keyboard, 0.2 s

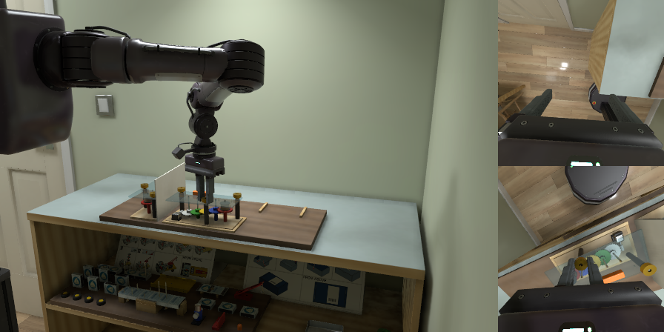R -123 391 1132, 0 100 0, -77 1 63, 23. L -799 207 1456, 0 100 0, 95 0 -32, 110. Base. Camera 497, 0 25 97, 100 0 0

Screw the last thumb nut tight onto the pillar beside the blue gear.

R> e8 z15
